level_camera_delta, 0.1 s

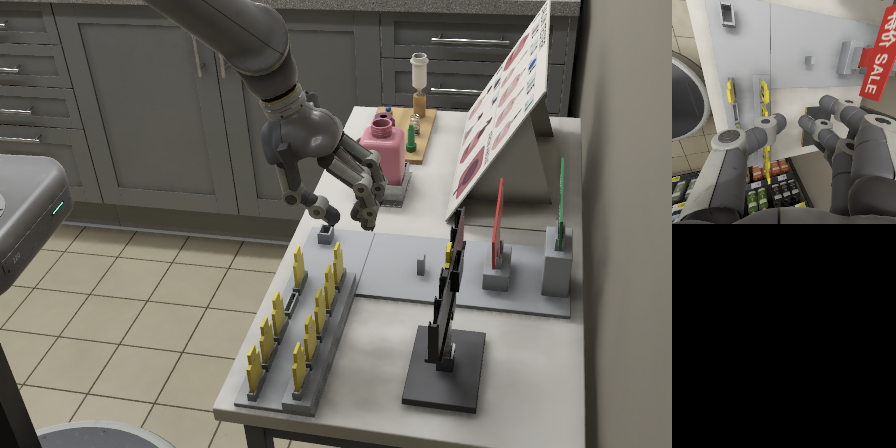R -41 664 992, 32 95 -3, 92 -31 -23, 16, tips 0 -9 174, 30 54 178, 0 30 179, -30 54 178. Base. Camera 835, -3 57 82, 100 6 0

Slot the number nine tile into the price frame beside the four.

R485528520500500499501t500500499i500501500m500500500r500500500 B500500500
